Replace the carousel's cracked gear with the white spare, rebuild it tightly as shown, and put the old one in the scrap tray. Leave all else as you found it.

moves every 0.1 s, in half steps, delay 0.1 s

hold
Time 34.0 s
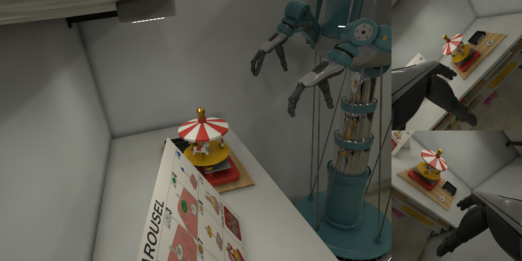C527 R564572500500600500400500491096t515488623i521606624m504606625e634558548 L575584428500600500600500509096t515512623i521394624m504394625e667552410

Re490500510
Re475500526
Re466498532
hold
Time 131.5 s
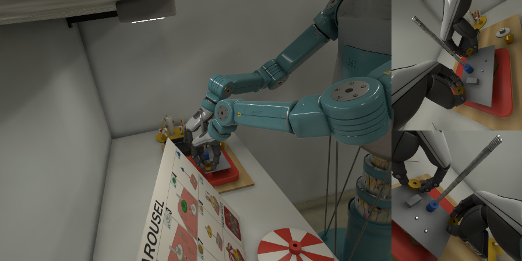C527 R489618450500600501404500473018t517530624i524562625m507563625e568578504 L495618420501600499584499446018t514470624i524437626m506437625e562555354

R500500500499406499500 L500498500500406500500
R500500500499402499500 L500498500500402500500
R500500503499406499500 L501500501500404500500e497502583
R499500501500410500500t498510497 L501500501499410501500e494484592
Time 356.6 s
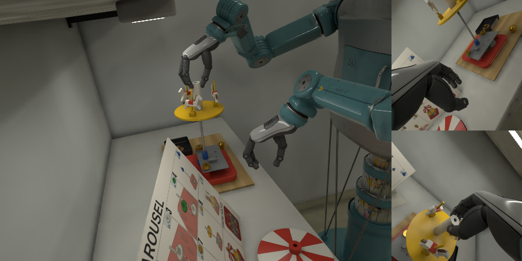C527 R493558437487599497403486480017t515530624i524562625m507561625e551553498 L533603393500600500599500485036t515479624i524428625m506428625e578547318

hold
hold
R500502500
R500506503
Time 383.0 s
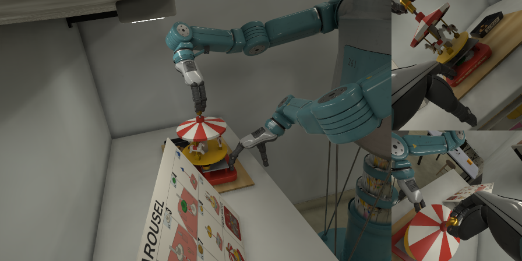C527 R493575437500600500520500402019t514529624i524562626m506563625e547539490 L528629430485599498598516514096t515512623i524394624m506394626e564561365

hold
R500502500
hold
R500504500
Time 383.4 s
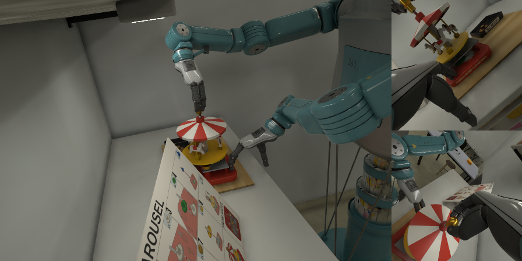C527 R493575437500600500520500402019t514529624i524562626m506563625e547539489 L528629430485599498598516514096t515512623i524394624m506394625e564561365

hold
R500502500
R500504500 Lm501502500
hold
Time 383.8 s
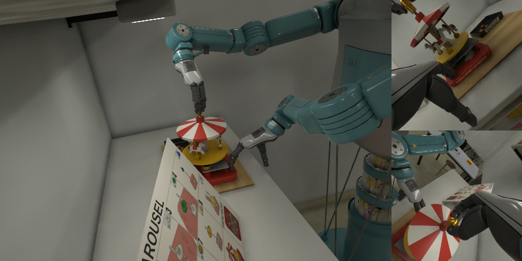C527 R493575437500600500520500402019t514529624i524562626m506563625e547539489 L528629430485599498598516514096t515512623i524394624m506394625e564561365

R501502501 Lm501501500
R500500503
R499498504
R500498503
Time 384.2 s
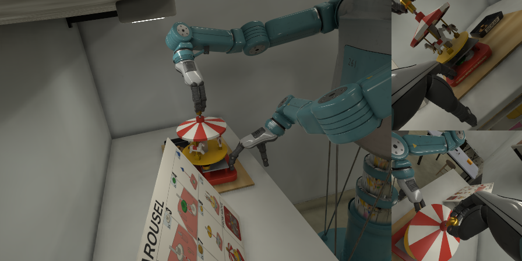C527 R493575437500600500520500402019t514529624i524562626m506563625e547539490 L528629430485599498598515514096t515512623i524394624m507394625e564561365

R501498501 Lm500501500
R503496500
R503498500 Lm499500501
hold
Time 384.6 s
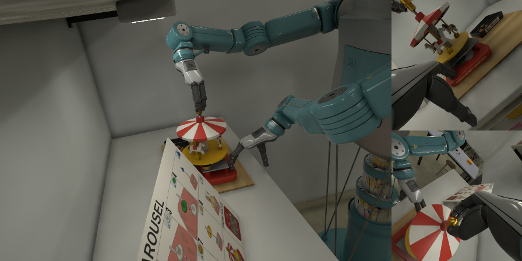C527 R493575438500600500520500402019t514529624i524562626m506563625e547540490 L528629430485599498598515514096t515512623i524394624m507394625e564561365

R500502500
R499502499
R499504499
hold
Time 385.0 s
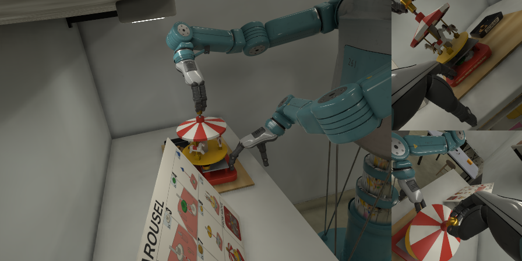C527 R493575438500600500520500402019t514529624i524562626m506563625e547540490 L528629430485599498598516514096t515512623i524394624m506394626e564561365

R500504500
hold
R500502497 Lm500500499
R500498497
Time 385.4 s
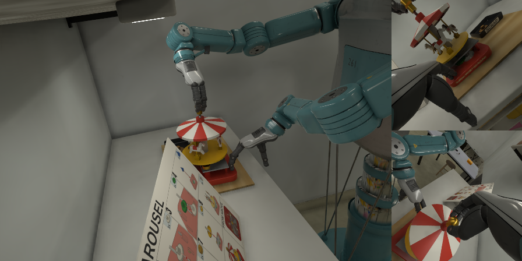C527 R493575438500600500520500402019t514529624i524562626m506563625e547540490 L528629430485599498598516514096t515512623i524394624m506394626e564561365

R500500497
R500498497
R501496496
R500496500
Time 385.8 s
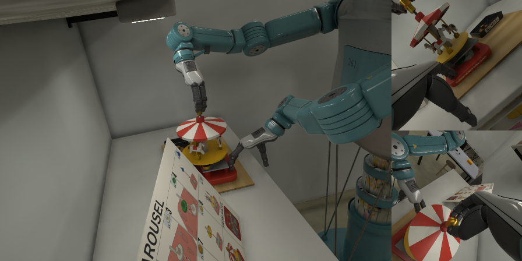C527 R493575437500600500520500402019t514529624i524562626m506563625e547540490 L528629430485599498598515514096t515512623i524394624m506394625e564561365

R497500503 Lm500500501
R497502503
R500502500
R500502500
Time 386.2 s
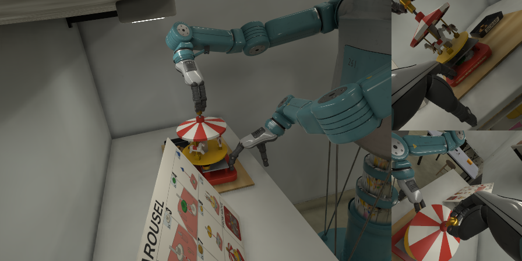C527 R493575437500600500520500402019t514529624i524562626m506563625e547540490 L528629430485599498598515514096t515512623i524394624m506394625e564561365

R500504500
R500504500
hold
R499502501
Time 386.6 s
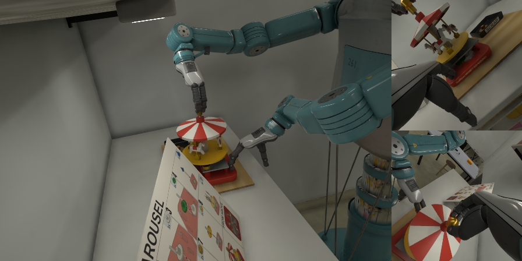C527 R493576437500600500520500402019t514529624i524562626m506563625e547540490 L528629430485599498598516514096t515512623i524394624m506394625e564561365

R499504501
R500504500
hold
R500502500
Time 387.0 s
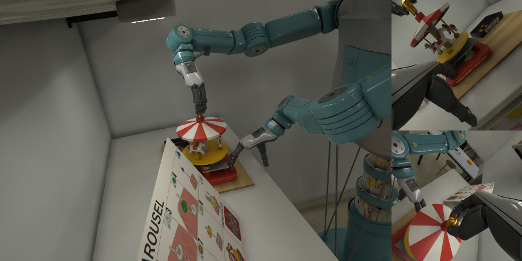C527 R493576437500600500520500402019t515529624i524562626m506563625e547540490 L528629430485599498598516514096t515512623i524394624m506393626e564561365

R500502500
R500504500
hold
R500504500
R499504501499500499500
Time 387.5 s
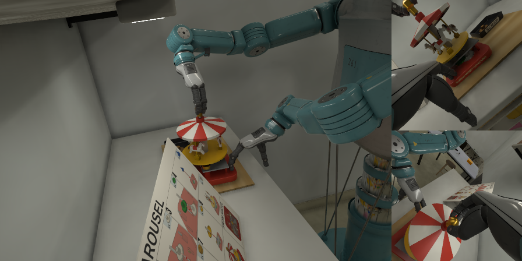C527 R493577437500600500520500402019t514529624i524562626m506563625e547541490 L528629430485599498598516514096t515512623i524394624m506393626e564561365

R499506501 Lm500500499
hold
R500504500
hold
R500502500 Lm500501501
R500500500
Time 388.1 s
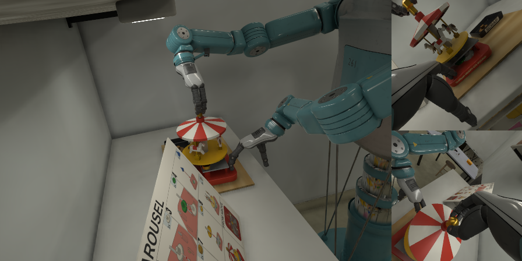C527 R493577437500600499520499402019t515529624i524562626m506563625e547541490 L528629430485599498598515514096t515512623i524394624m506393625e564561365

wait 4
R500500500500534500500 L500504500
R500500500500568500500 L500506500
R499502501499588501500
R499502501500600500500
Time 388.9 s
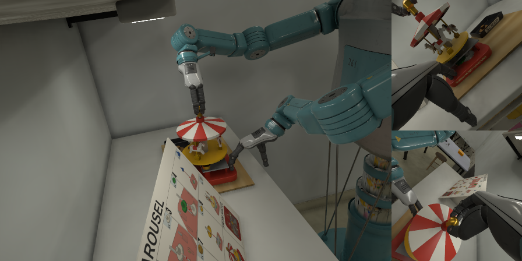C527 R493577437500600500496500400019t514529624i524562626m506563625e549546497 L528629430484599498598516514096t515512623i524394624m506394625e564561365

R500502500500610500500
R500502500500614500500i498492497
R500502500499616501500
R499502499499616501500
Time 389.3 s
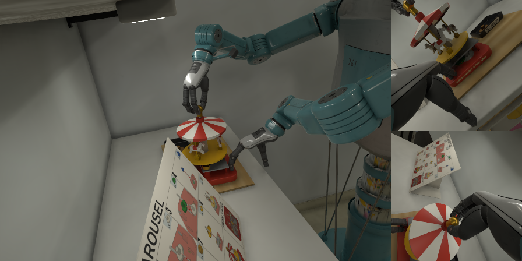C527 R493577437500600500428500431019t514529624i524563626m506564625e553553507 L528629430484599498598516514096t515512623i524394624m506393625e564561365

R500502500500616500500 Lm501500501
R500502500500616500500e485492424
R500502500501614499500e478462420 Lm501501501
R500502500501614499500e476436418
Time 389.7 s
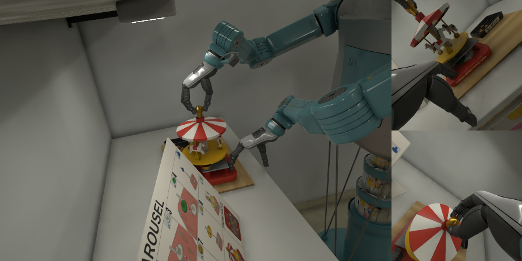C527 R493577437499600499400499497019t514529624i523563625m506564625e551554496 L528629430484599497598516514096t515512623i524394624m506393625e564561365

R500500500503598500500e481434425
R500500500503556500500
L500506500
Lm500502500
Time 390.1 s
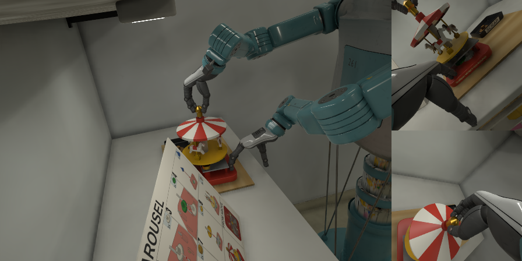C527 R493577437499600500425499566019t514529624i523563625m506564625e548543483 L528629430484599498598516514096t515512623i524394624m507393626e564562365

hold
Rt502506499i499495499m500497500
Rt500501500i500499500m500499500e499492504
R500500500500482500500t500499500i500501500m500501500
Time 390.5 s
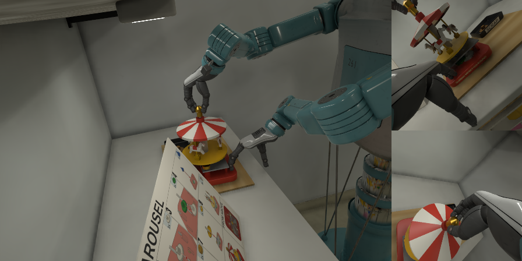C527 R493577437499600500426499567019t514529624i523563625m506564625e548543482 L528629430484599497598516514096t515512623i524394624m507393625e564562365

R499502501500440500500t500499500i500501500m500502500
R499502501500404500500t500498500i500502500m500502500e504502596
R500500503499388499500t500497500i500502500m500503500 Lm500503501
R501500501499386499500t500496500i500504500m500504500
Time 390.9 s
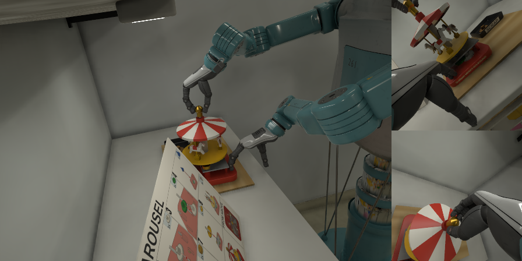C527 R493577437499600501406499534023t514527624i524565626m506566626e548543494 L528629430484599498598516514096t515512623i524394624m507393625e564561365

R500502500499386499500i500505500
R497500500500388500500t500499500
R496498501497392500500t501500500m500501500
R499498501497398500500t501500500
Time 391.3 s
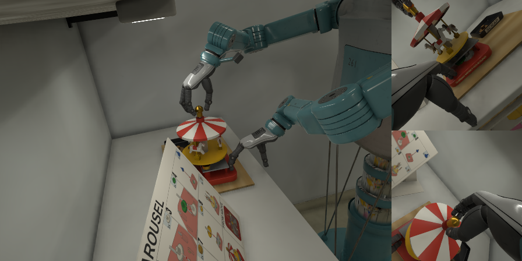C527 R493577437500600501411500454031t514524624i524570626m506569626e551543510 L528629430484599498598516514096t515512623i524394624m506393625e564561365

R497498500497400500500
R497500500499402499500
R497500500499406499500 Lm500504501
R497500500500410500500
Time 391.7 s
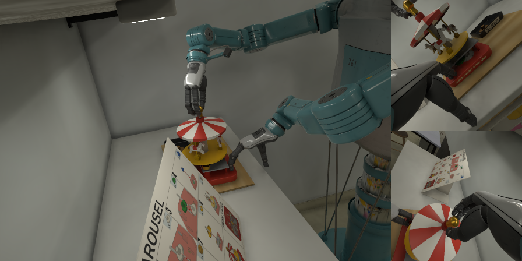C527 R493577437500600500465500406032t515524624i524570626m506570626e550543508 L528629430484599497598516514096t515512623i524394624m506393625e564561365

R499498499499418501500
R500500497499450501500
R500500500500482500500
hold
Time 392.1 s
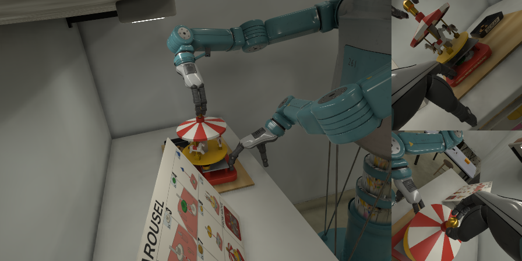C527 R493577437500600498519498402032t515524624i524570626m506570626e547538492 L528629430484599498598516514096t515512623i524394624m507393625e564561365

R499500501501500501500
hold
Lm501504502
hold
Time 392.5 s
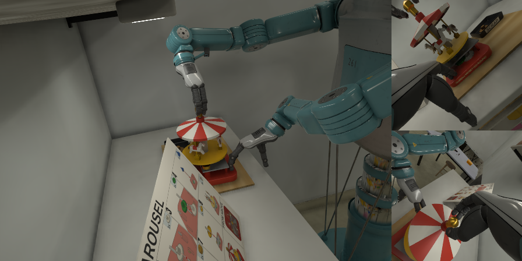C527 R493577437500600499520499402032t515524624i524570626m506570626e547537492 L528629430484599497598517514096t515512623i524394624m506393625e564561365

hold
R500502500
R499504501
Lm500504500
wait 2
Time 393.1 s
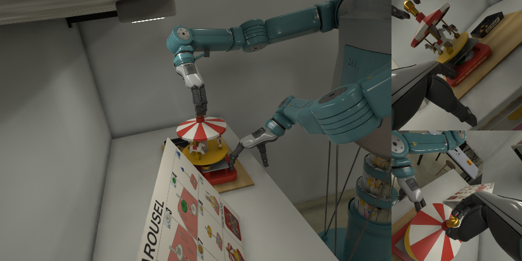C527 R493577437500600499520499402032t515524624i524570626m506570626e547538492 L528629430483599497598517514096t515512623i524394624m507394626e564561365

R499498499t500505500i500493499m500494499
R499496499t500511500i500487499m500488499
R499496501500502500500t500511501i500488500m500488500
R499500501500508500500t500501500i500501500m500501500
R497502503500538500500t501504498i499500499m500501498e506514554
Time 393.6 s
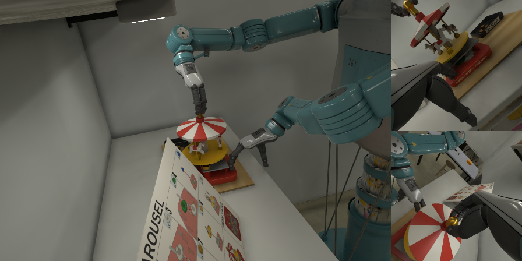C527 R493577437500600499520499402020t515528625i524563626m506563626e547537492 L528629430484599497598517514096t515512623i524394624m507394625e564561365

R499502501500568500500t501509496i499498498m500499497
R501502501500586500500t501510497i499495498m500496498
R501500501499594499500t501510498i499492498m500494499
R501500499497598500500
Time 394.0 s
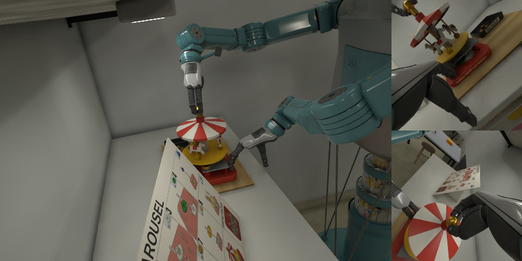C527 R493577437500600500478500402019t515530624i524565625m506564624e549541506 L528629430484599497598517514096t515512623i524394624m506394625e564561365

R501500499497598500500e509508525
R500500500499600499500t503510497
R500502500500604500500
R499500499500610500500
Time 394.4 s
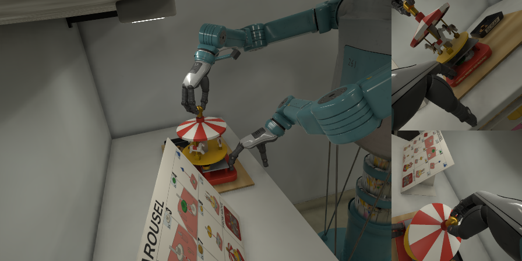C527 R493577437500600500419500441019t514530624i524564625m506563625e551542512 L528629430484599497598517514096t515512623i524394624m506394625e564562365

R499500499500614500500
R499500499500616500500
R499500499501616499500e485484398
R500502497501612499500e486458397
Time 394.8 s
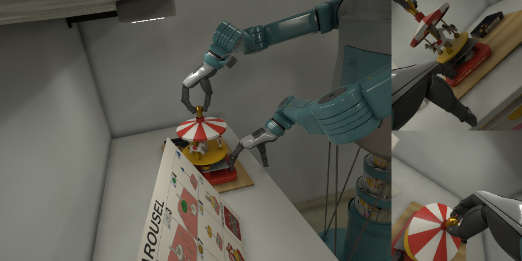C527 R493577437499600499402499518019t514528624i524563625m506562625e548543499 L528629430484599497598517514096t515512623i524394624m506393625e564562365

R501500499503578500500
R500498500503534500500t504512497i499495499m500497499e498480465 Lm500504502
hold
hold
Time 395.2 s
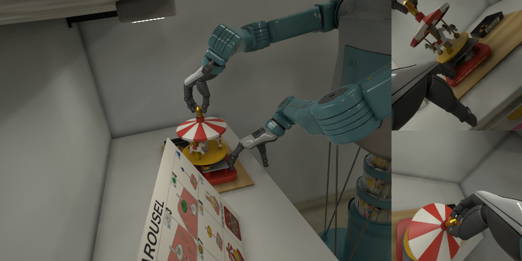C527 R493577437499600500426499567019t514529624i524563625m506562625e547537485 L528629430484599497598516514096t515512623i524394624m507394625e564561365

R499500499t503510498m500497499
R497500500500492500500t501504499i500498499m500499499e497486509
R497500500499454499500t500499500i500501500m500501500e496478550 Lm500504500
R497500500499412499500t500499500
